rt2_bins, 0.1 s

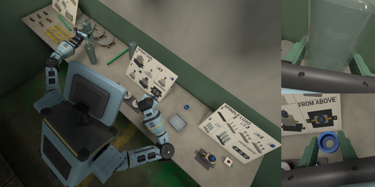R 581 -161 197, 68 8 -73, 11 -99 -1, 38. L 713 725 193, 97 26 -1, 26 -97 1, 73. Base. Camera 134 -333 1190, 37 24 -90, 66 -74 7

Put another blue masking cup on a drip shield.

0 116 142 131 128 128 128 255 128 128 128 128 128 128 110 128 128 128
